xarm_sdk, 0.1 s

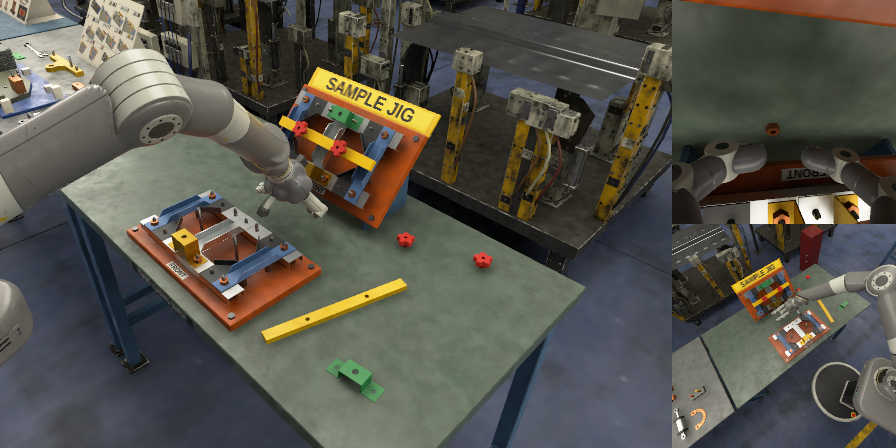R 774 -263 56, 54 -5 -84, 31 94 14, 30, tips 0 -28 158, 30 124 157, 0 26 161, -30 125 157. Base. Camera -210 -727 812, 75 29 -60, 37 -93 1
arm.set_servo_cartesian([773.6, -262.9, 56.0, 170.4, 31.9, 156.7])
arm.set_gripper_position(169)
arm.move_thumb(0.0, -27.8, 158.0)
arm.move_index(30.3, 124.1, 157.1)
arm.move_middle(0.0, 25.9, 160.5)
arm.move_ring(-30.3, 125.0, 156.7)
base.move(0.0, 0.0, 0.0)

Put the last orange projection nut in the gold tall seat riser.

arm.set_servo_cartesian([794.6, -278.3, 31.5, 169.9, 34.2, 157.2])
arm.set_gripper_position(167)
arm.move_thumb(0.0, -27.7, 158.1)
arm.move_index(30.3, 124.0, 157.2)
arm.move_middle(0.0, 26.0, 160.5)
arm.move_ring(-30.3, 125.0, 156.6)
base.move(-0.1, 0.0, 0.0)
